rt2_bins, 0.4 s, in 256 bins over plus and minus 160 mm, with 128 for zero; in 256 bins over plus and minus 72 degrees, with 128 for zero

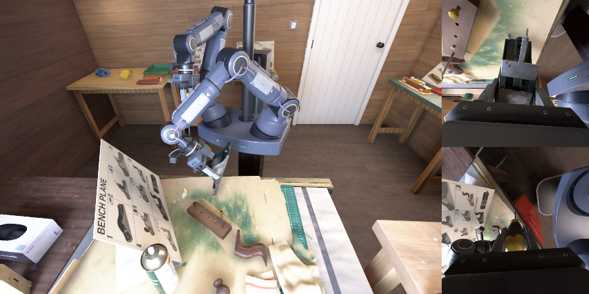R 299 -141 316, 24 6 -97, -96 14 -23, 32. L 438 54 143, -30 58 -76, -92 -38 8, 70. Base. Camera 939 345 670, -71 -38 -59, -44 90 -5

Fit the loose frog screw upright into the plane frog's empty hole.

0 128 128 128 128 128 128 254 128 123 127 136 128 120 115 128 128 128
